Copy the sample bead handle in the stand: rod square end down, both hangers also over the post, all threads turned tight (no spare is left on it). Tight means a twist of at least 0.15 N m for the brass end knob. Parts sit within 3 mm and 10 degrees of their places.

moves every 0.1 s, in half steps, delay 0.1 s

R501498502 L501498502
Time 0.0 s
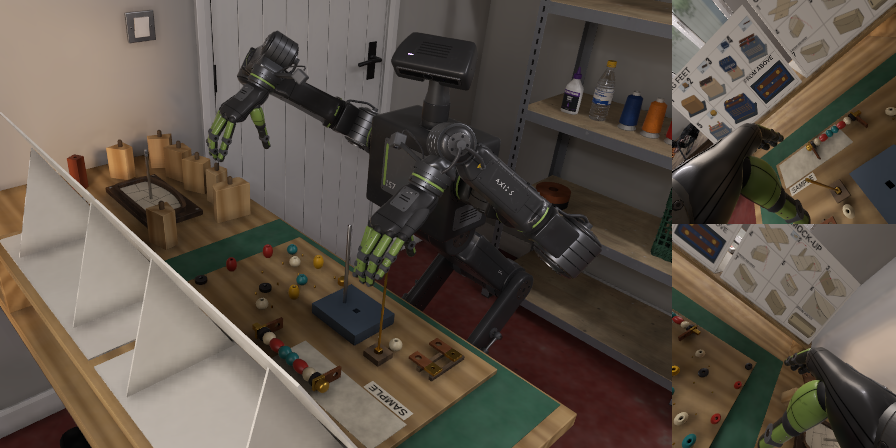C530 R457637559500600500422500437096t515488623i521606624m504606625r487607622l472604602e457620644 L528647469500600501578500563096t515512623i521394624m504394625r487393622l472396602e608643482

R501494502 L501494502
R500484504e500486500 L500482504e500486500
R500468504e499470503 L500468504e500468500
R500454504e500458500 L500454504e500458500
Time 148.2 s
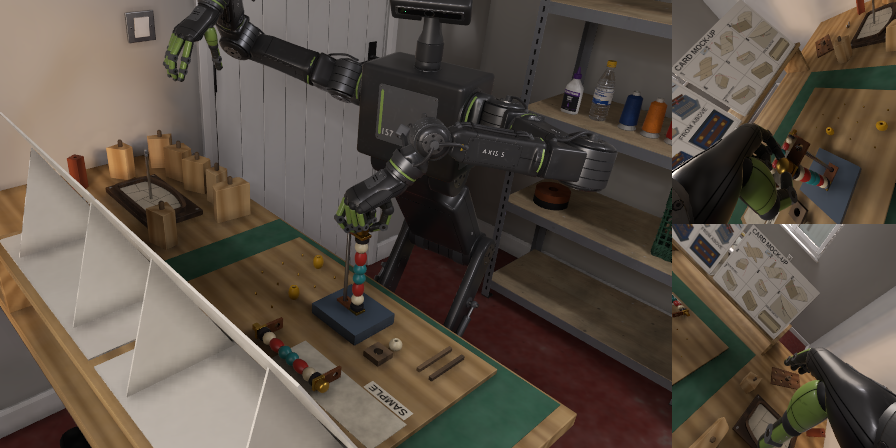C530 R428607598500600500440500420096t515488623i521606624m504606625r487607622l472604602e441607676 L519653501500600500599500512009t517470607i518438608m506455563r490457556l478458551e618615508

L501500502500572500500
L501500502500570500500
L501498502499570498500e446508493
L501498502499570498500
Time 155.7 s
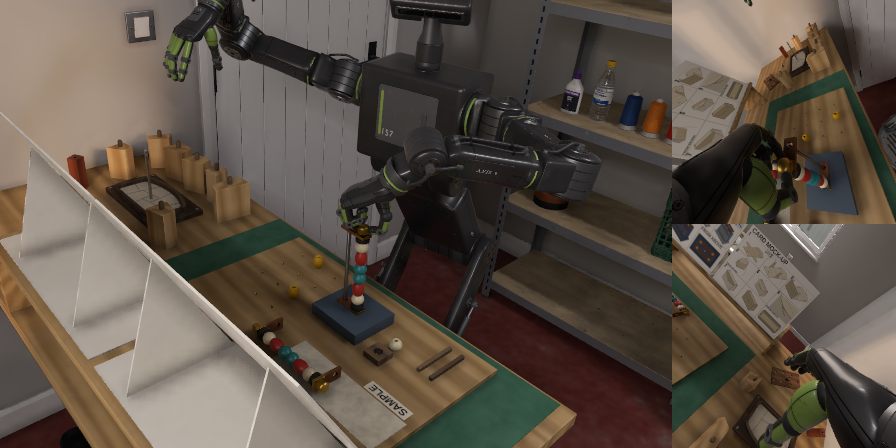C530 R428607598500600500440500420096t515488623i521606624m504606625r487607622l472604602e441607676 L519653501500600500589501455008t518470607i519438608m507455563r490457556l478458551e612618506

L502500501499570498500
L503500503500570500500e433498498
L503498503500570500500
L502498501498570499500
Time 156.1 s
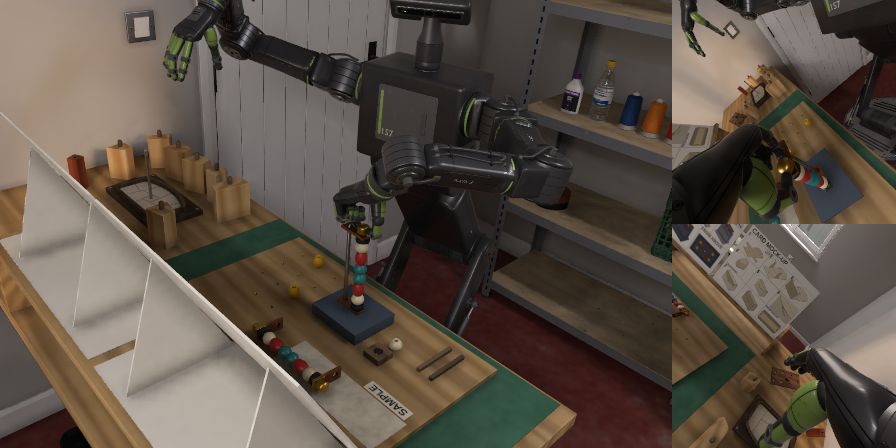C530 R428606598500600500440500420096t515488623i521606624m504606625r487607622l472604602e441607676 L519654501499600501556501417008t518470607i519438608m507455563r490457556l478458551e599620505

L502498501498566499500
L502498501499556498500
L502498501500544500500
L502498499500534500500t500493497
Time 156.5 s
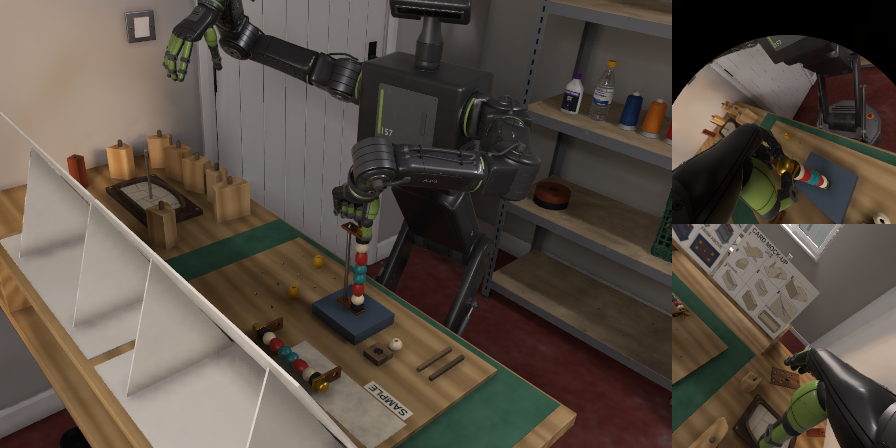C530 R428607598500600500440500420096t515488623i521606624m504606625r487607622l472604602e441607677 L519654502500600501514501401008t518470607i519438608m507455563r490457556l478458551e585619507

L504498499498520501500t500496499i500505498
L504498499498508499500t500501500i500499500
L504498501t500503500i500498500
L502500501500500500500t500504500i500496500
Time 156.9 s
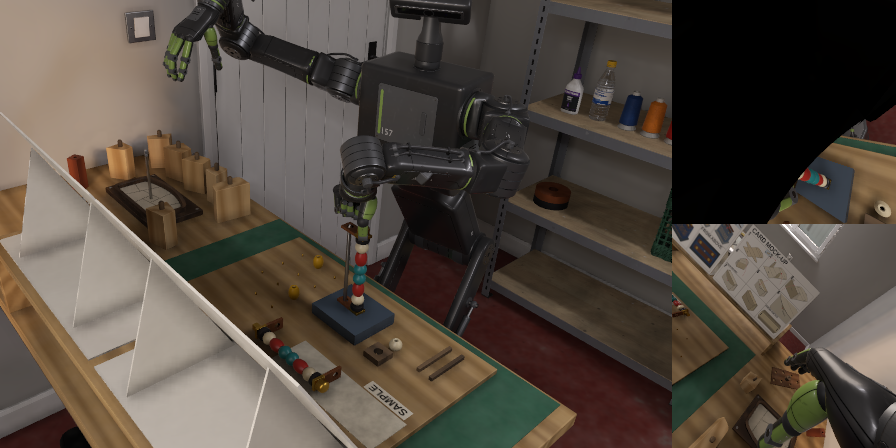C530 R428607598500600500440500420096t515488623i521606624m504606625r487607622l472604602e441607677 L519653501500600500501500400010t518471607i518436608m507455563r490457556l478458551e580619508

Lt499507500i499492499m500501503r500502502l500501502
Lt499504500m500501507r500501503l501502503
Li499497500m500501508r500502506l501502506
Lm500500506r500501504l500500504
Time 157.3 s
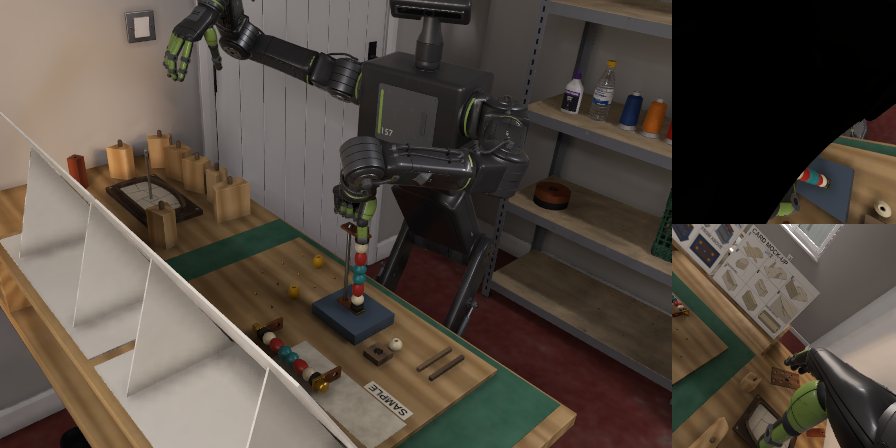C530 R428607598500600500440500420096t515488623i521606624m504606625r487607622l472604602e441607677 L519654501500600500501500400020t517477607i517429608m507457568r490458558l478460554e580619508

L502498501500490500500m500500504l500500503e506492498
L503498503500476500500m500500503r500500502l500500502
L505498503500458500500
L504498501501442502500r500500502
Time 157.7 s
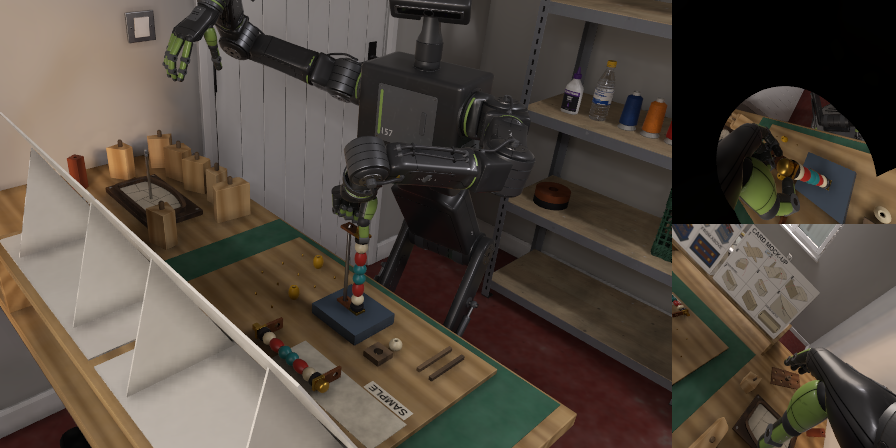C530 R428607598500600500440500420096t515488623i521606624m504606625r487607622l472604602e441607677 L519654502500600500513500401019t517477607i517429608m507457574r490459563l478460558e582618507

L506498498501424502500r500500502l501500501
L506500498501406502500r500500502e591502491
L504498499499398502500l500501501
L504498499499394502500r500501501
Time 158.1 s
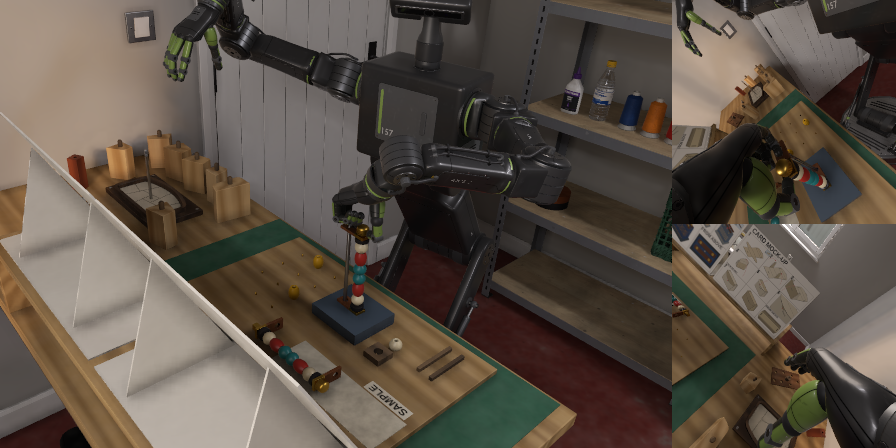C530 R428606598500600500440500420096t515488623i521606624m504606625r487607622l472604602e441607677 L519654501501600500567500426019t517477607i517429608m506457574r490459565l479460559e598620505

L504498499501396502500e577484509
L504498499501402502500
L504498501499408502500l501500500
L502498501499410502500
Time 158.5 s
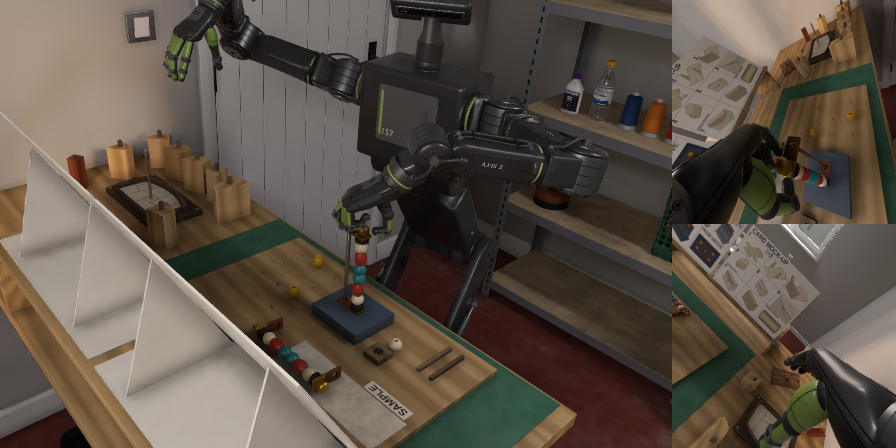C530 R429607598500600500440500420096t515488623i521606624m504606625r487607622l472604602e441607677 L520654501501600500600499490019t517477607i517429608m506457574r490460566l478461560e615617507

L502498501501410502500
L504496501501408502500
L504496501500404500500
L502496501500400500500
